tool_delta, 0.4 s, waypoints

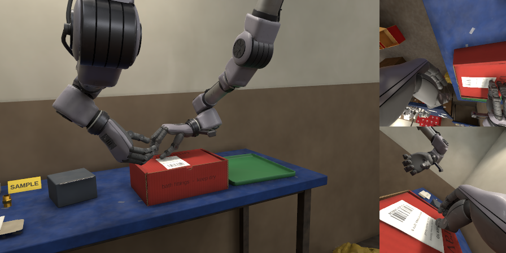R -108 246 965, -56 79 -27, -71 -62 -34, 13, tips 15 33 125, 22 61 125, 5 61 126, -12 61 122, -31 62 109. L -125 185 801, 74 15 65, -20 -88 42, 18, tips 15 -30 124, 22 -64 125, 5 -63 126, -12 -63 121, -32 -64 110. Base. Camera 367, 0 16 99, 100 3 0

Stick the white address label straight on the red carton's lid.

R528503493500500500518t496482501i500500500m500500500r500500500l500500500 L500500500499500499501t500501500i500500500m500500500r500500500l500500500 B500500500
